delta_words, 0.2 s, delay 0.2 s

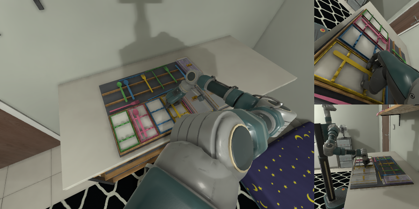R 89 631 425, -1 100 9, -93 3 -38, 7, tips 18 31 106, 19 62 108, 6 44 66, -10 42 59, -22 41 53. Base. Head -56 55. Camera 656, 0 82 57, 100 0 0

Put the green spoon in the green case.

R left 30 up 31 away 12 tipnear 1 close 1t500501500i499500500m500500506r500500502l501498504 B500500500 E501500
